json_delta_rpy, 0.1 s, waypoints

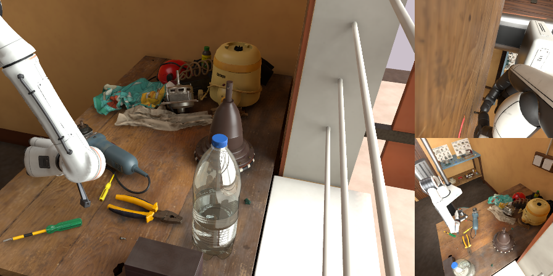R 411 -9 779, 2 88 -47, -100 2 -1, 0, tips 25 56 155, 26 76 157, 9 62 96, -14 59 85, -31 57 78. Base. Camera 711 -999 1511, 14 81 -56, 99 -15 3

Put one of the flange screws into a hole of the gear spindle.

{"arm": {"position": {"x": -0.2, "y": 0.0, "z": 0.1}, "thumb": {"thumb_x": 1.3, "thumb_y": 2.1, "thumb_z": -1.0}, "index": {"index_x": 0.0, "index_y": -2.8, "index_z": -1.3}, "middle": {"middle_x": -0.2, "middle_y": 0.2, "middle_z": 0.5}, "ring": {"ring_x": -0.1, "ring_y": -0.1, "ring_z": 0.0}, "little": {"little_x": 0.4, "little_y": 0.1, "little_z": 0.1}}, "base": {"forward": 0.1, "left": 0.1, "turn_left": 0.0}}
